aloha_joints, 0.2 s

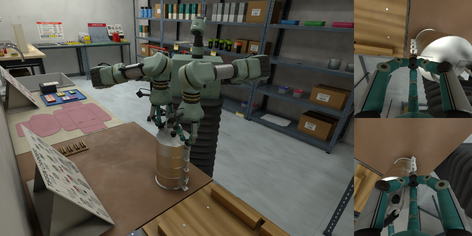R joints 95 34 -74 115 -127 132 70, 427 -137 1098, 0 1 -100, -81 59 0, 19, tips 0 -17 147, 16 8 147, -15 10 146. L joints 109 5 -102 71 -102 106 -66, 543 -15 1097, 0 0 -100, -11 -99 0, 19, tips 0 18 146, 15 -9 146, -16 -8 147. Torso joints 399. Base. Camera 1208 -11 1499, -90 -7 -43, -9 100 4
[1.907, 0.095, -1.775, 1.244, -1.784, 1.843, -1.160, 0.14, 0.000, 0.018, 0.146, 0.015, -0.009, 0.146, -0.016, -0.008, 0.147, 1.655, 0.597, -1.294, 2.000, -2.220, 2.309, 1.225, 0.13, 0.000, -0.017, 0.147, 0.016, 0.008, 0.147, -0.015, 0.010, 0.146, 0.399, 0.000, 0.000, 0.000]

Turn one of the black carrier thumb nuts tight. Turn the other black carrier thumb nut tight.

[1.921, 0.093, -1.789, 1.240, -1.764, 1.838, -1.387, 0.13, 0.000, 0.017, 0.146, 0.015, -0.009, 0.146, -0.016, -0.009, 0.146, 1.649, 0.584, -1.274, 1.993, -2.251, 2.357, 1.423, 0.13, 0.000, -0.017, 0.147, 0.015, 0.009, 0.146, -0.015, 0.009, 0.147, 0.398, 0.000, 0.000, 0.000]
